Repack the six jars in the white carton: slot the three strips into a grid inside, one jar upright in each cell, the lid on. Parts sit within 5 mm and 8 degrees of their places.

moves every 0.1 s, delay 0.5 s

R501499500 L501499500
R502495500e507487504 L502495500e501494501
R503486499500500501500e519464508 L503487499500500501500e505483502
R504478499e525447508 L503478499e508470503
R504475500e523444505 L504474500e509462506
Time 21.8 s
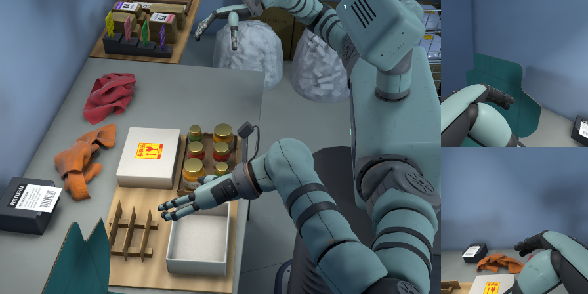C545 R494673517468561427407495536081t513490603i518589604m503590605e570695581 L482673395436562545563507578081t513510603i518411604m503411605e555646326

R502476500e517447502 L502475500e509462507
R499480500e514453501 L499480499e509462508
R497487501e512460500 L498487499500500499500e509458511
R498495501500500499500e509471499 L498495499e507466512
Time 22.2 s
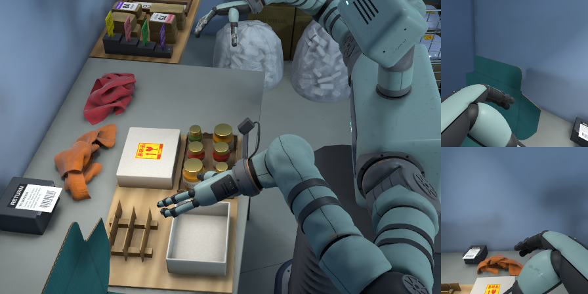C545 R494669516468560427407494536081t513490603i518589604m503590605e574688583 L483669395436562546563508577081t513510603i518411604m503411605e556643326

Re504487500 Le504485507
R501500500
hold
hold
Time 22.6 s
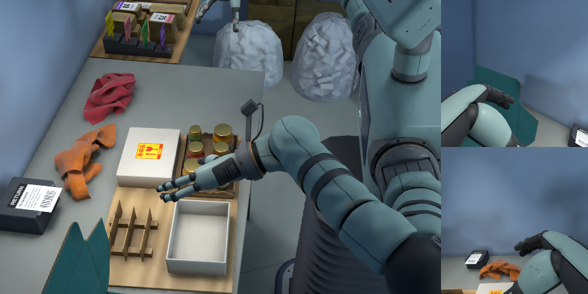C545 R494659516468560427407494536081t513490603i518589604m503590605e582664585 L483659395436562546563508577081t513510603i518411604m503411605e561627329

B500500499
B499503489
B496507473
B494512457
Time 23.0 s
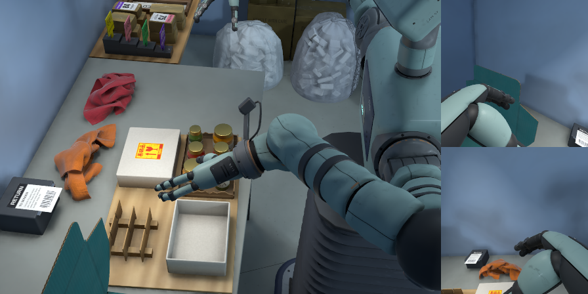C545 R494659517469561427407495536081t513490603i518589604m503590605e585657585 L482659395436562546563507577081t513510603i518411604m503411605e563618332

B494515447
B494515445
B494513452
B496509466
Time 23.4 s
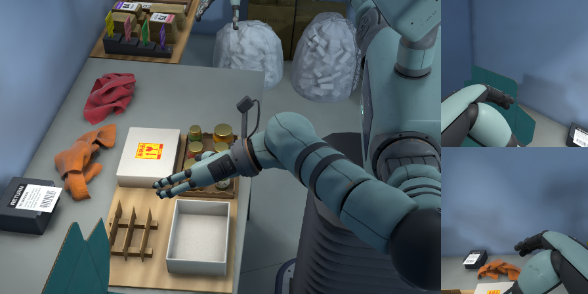C545 R496659519467560428408495538081t513490603i518589604m503590605e587656585 L481659397438562547565507576081t513510603i518411604m503411605e561618332

B498504485
hold
hold
hold
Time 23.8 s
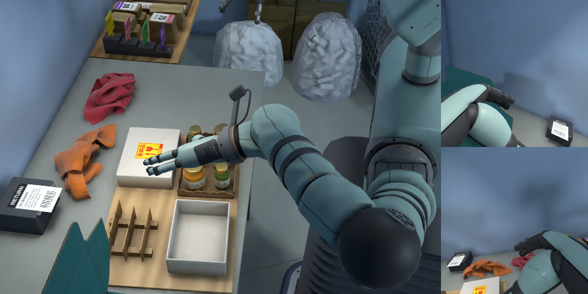C545 R510659527456561434415495552081t513490603i518589604m503590605e609656579 L477659409446562557576507565081t513510603i518411604m503411605e546618332

hold
hold
hold
hold
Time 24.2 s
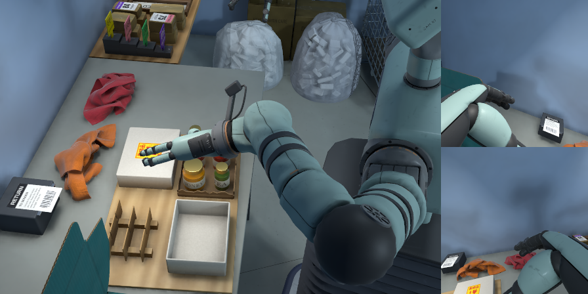C545 R514659529453561436417495556081t513490603i518589604m503590605e618657575 L475659413448562559579507561081t513510603i518411604m503411605e540618334

hold
R501499499498500500500t500502501i500498501m500498500 L500499499500499499500t500498501i500502501m500502500
R500499497494499499500t500507501i500493501m500492500 L498500498500499498500t500493501i500507501m500508500
R497501494486498498500t500511501i500489501m500488500 L494502495501497494500t500489501i500511501m500512500
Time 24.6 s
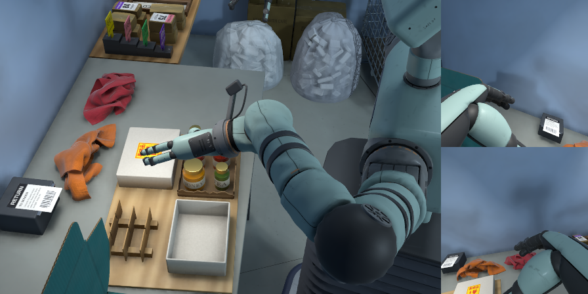C545 R514659529453561436417495556081t513490603i518589604m503590605e618657575 L476659413448562559578507562081t513510603i518411604m503411605e540618333

R495502491477497497500t500512500i500488500m500488500 L491504493503494490500t500488500i500512500m500512500
R493503485467495495500t500512500i500489500m500488500 L489507492505493486500t500488500i500511500m500512500
R492503481460492493500t500512500i500489500m500488500 L489510492508492482500t500488500i500511500m500512500
R493501478458490492500t500513500i500488500m500488500 L491511492511492480500t500487500i500512500m500512500
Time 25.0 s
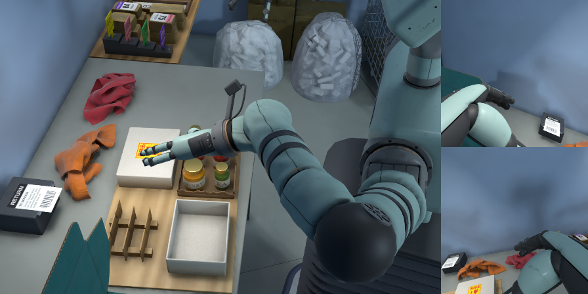C545 R514659529453559434417497556081t513491604i518588605m503589605e618657575 L475659412448563558578507562081t513509604i518412605m503411605e540618334

R495498476458489491500t500513500i500489500m500488500 L495510493514492480500t500487500i500511500m500512500
R496495475459487489500t500511500i500488500m500488500 L498509494517492481500t500489500i500512500m500512500
R497493475460486488500t500510500i500495500m500495500e472546478 L501509496519492481500t500490500i500511500m500512500
R499492477462485488500t500503500i500494500m500495500 L503508498522493481500t500492500i500506500m500505500
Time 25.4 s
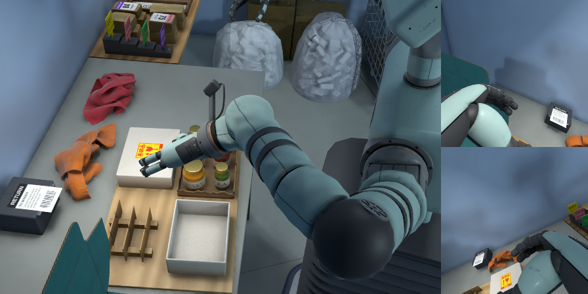C545 R512660523462530413415525546057t513505604i518573605m503574605e613668576 L471663409455568558572489569057t513495604i518427605m503426605e539617335

R500491480464484488500t500503500m500496500 L504506499524492482500t500497500i500505500m500504500
R500490482466483487500t500502499i500496499m500497499 L504503499525491482500t500499500i500501500m500501500
R501489484467482487500t501512497i500491498m500495499 L504501499527491482500t500495498i500506498m500504499
R501489486468482487500t500502500i500498500m500499500 L504499499528490482500t500499500i500501500m500501500
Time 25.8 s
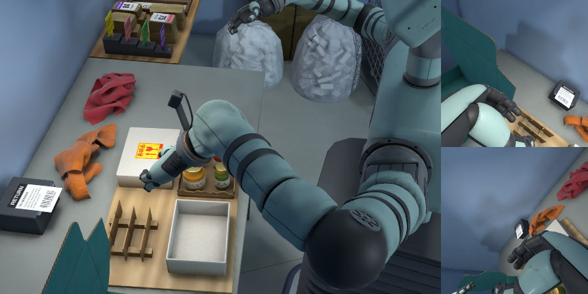C545 R510657512480475405418557502029t513518605i518560606m503560605e602690570 L469668408467563570554452569028t513481605i518440606m504441605e538621333

R501490488470481486500t501508498i500495499m500497499 L504497498529489482500t500495499i500504499m500502499
R501490490471480486500t499495502i500504501m500501501 L504496498530488482500t501490497i500506498m500503499
R501490491473481486500t500496501 L503494497531488482500t500500501i500499500m500499500
R500492492475480486500m500502501 L502493495532488482500t500503501
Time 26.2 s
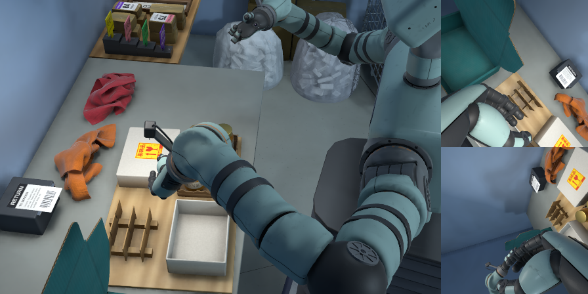C545 R510652504491431428437560450020t513523604i518555605m504555605e592707558 L470670408472541587528417549018t513477605i518446606m504446605e539628327

R500493494476479487500 L500492494532487481500m500498501e510530489
R499494494477480486500t500499500 L499493493532487479500e511531490
R498495494479480486500 L498493491533487479500
R498496494480480487500 L497493490533488478500
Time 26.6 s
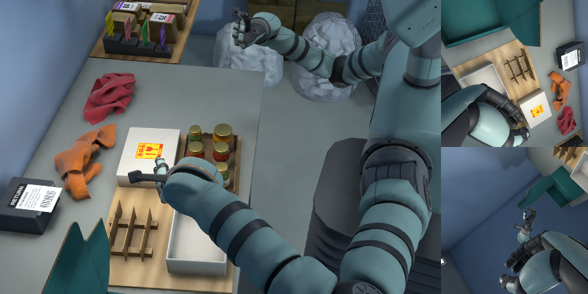C545 R509647500488408463470539413013t513527604i518552605m504554605e585717545 L471668407462507592498400507007t513469603i518452604m504449604e542639321

R498498494481480486500 L497495489533488477500
R497499493483479486500 L496498489533489476500
R497499493484480487500 L495501489533490476500
R497500492485481487500 L494504490533491475500
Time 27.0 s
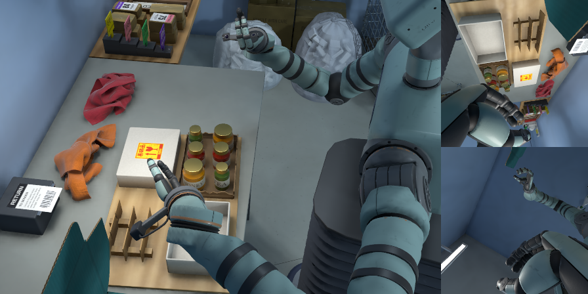C545 R508645498473404492506507400019t513524604i518555605m503555606e581723534 L469664403441477578474415455015t513474604i518448605m504447605e547653316

R497501490486481487500e501503492 L494506491533492473500
R497502489487481486500e502501498 L494509493533494472500
R497503488489481486500 L494512495533495472500
R497504486490482487500 L493515499532496471500
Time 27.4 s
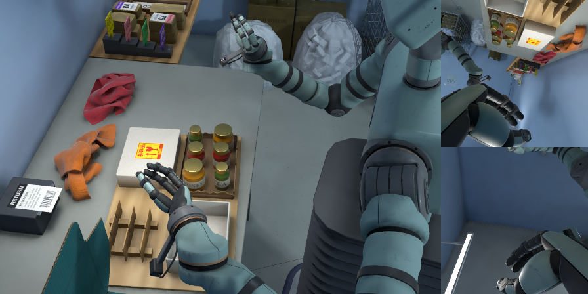C545 R505644495452412505535475410019t513524604i518555605m504555606e580727525 L466663397419468550463461415015t513474604i518447605m504447605e552672314

R498505485491483487500 L493517502531498471500
R499505483493484486500 L494519506530500471500
R499505482494484486500 L495521510529501470500
R500506482495485486500 L496521514528503469500
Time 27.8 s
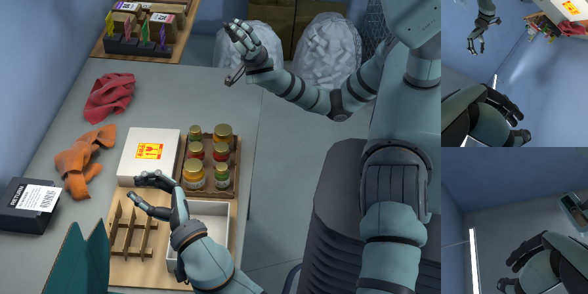C545 R503646490432426505550449430019t513524604i518555605m504555606e581728521 L462668392405485526471524408015t513474604i518447605m504447605e556689318

R501507481496486486500 L497522517527504469500
R501508479497487486500 L497523520525504469500
R502508478499489486500 L498523523523505469500
R503509478500490486500 L499523525520506468500
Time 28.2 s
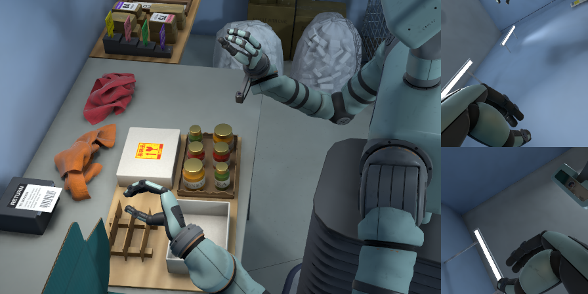C545 R501649482418443493553430452019t513524604i518555605m504555606e582729519 L458678393405517525495573432015t513474604i518447605m504447605e556703325

R504510479501491486500 L499523526518507468500
R505510479502492487500 L500523525516506468500
R505510479503493487500 L500522523514505468500
R506511480505495487500 L499522519511504468500
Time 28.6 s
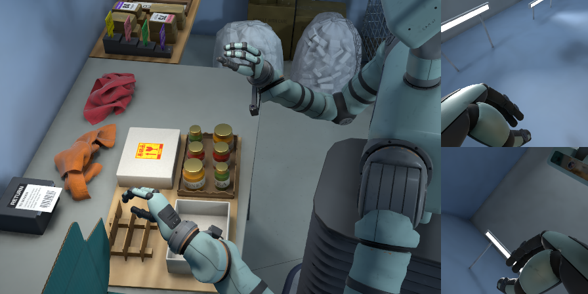C545 R501654472410461478544417466019t513524604i518555605m504555606e583730519 L456690402422544544532589467015t513474604i518447605m504447605e554711332

R506511481506498488500 L498523515508504468500
R506511483507500489500 L497523509505502468500
R506511485508501489500 L495524502502500469500
R505510490507502491500 L493526495500498474500
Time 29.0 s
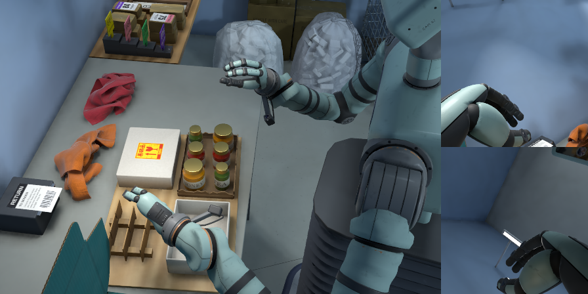C545 R502659462408481465530410469019t513524604i518555605m504555606e583730520 L456702414453560565570570487015t513474604i518447605m504447605e547712336

R504508493506502493500 L492527491498497479500
R504504496505502495500 L495525493498498486500
R503501499 L497521495499498493500
R502499500501501499500 L499513498
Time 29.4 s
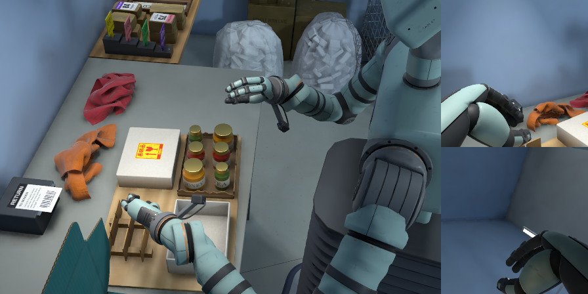C545 R504666453407502463514409460019t513524604i518555605m504555606e583730520 L455713420487565575595530490015t513474604i518447605m504447605e538707336

L501505500
L502501500499500500500
hold
hold
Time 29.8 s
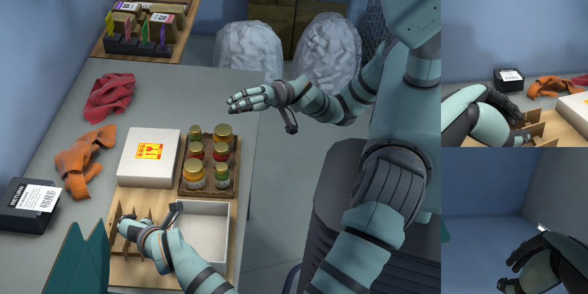C545 R505670450407514466504412452019t513524604i518555605m504555606e583730518 L453725417503567575600502494015t513474604i518447605m504447605e532702335

hold
hold
R502498501 L502497501
R503497501 L502496501
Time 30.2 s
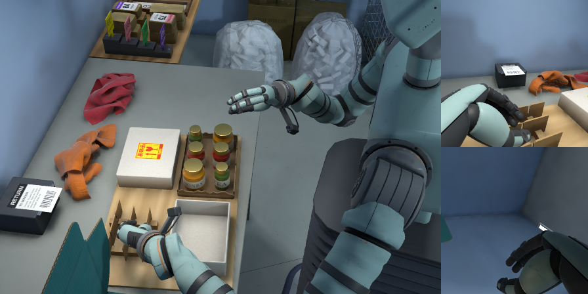C545 R505670450407515467503412452019t513524604i518555605m504555606e583730518 L453729416504567574600501494015t513474604i518447605m504447605e532703336

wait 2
L502498501
R501499501
L501499501
L502502501
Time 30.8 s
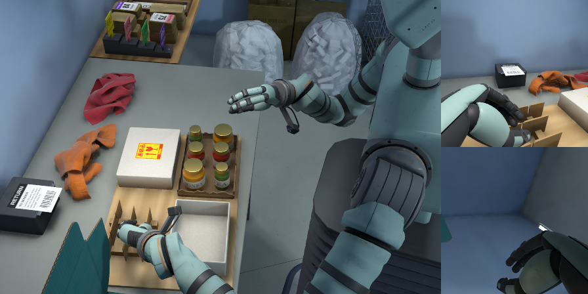C545 R506670451407515467503412452019t513524604i518555605m504555606e583730518 L453728416504567574600501494015t513474604i518447605m504447605e532703336

L502508500
L502517500
L501522501
L501524501
L501522500t500495500i500503500m500505500
L501514500i500504500
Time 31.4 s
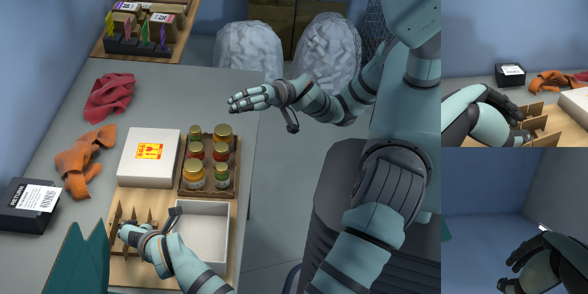C545 R506670451407515467503412452019t513524604i518555605m504555606e583730518 L453729416504567574600501494015t513474604i518447605m504447605e533703336

L502507501t500495500m500505500
Lt500495500i500504500m500506500
L501499500t500496500i500504500m500505500
Lt500496500i500504500m500506500
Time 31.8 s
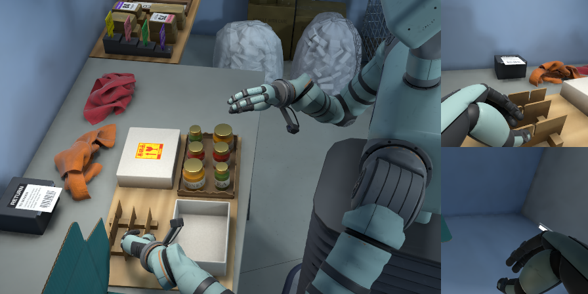C545 R506670451407515467503412452019t513524604i518555605m504555606e583730518 L453740416504567574600501494015t513474604i518447605m504447605e534707338

Lt499500500i500505500m500501499
Lt500499499m500502499
Lt500494498i500502499m500503498
L501496501t501489496i499503498m500504498
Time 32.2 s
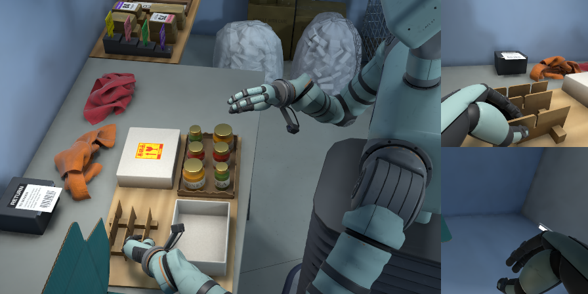C545 R506670451407515467503412452019t513524604i518555605m504555606e583730518 L453743416504567574600501494003t513468605i518452605m504454606e535709340

L501490501t501488496i499503498m500504498
L502480501501500499500i499504498e499496497
L505469501502499496500t501491497i500505498m501505498
L509464503504499492500
